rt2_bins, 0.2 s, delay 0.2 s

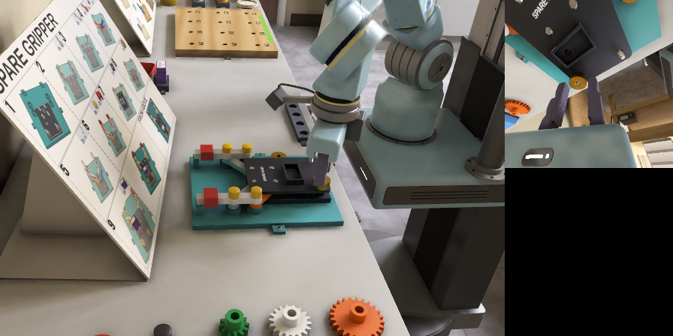R 365 392 911, 1 0 -100, -41 -91 0, 31. Camera 583 1030 1337, -14 -82 -55, -99 12 7

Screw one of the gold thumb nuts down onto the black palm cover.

0 130 128 122 128 128 159 196
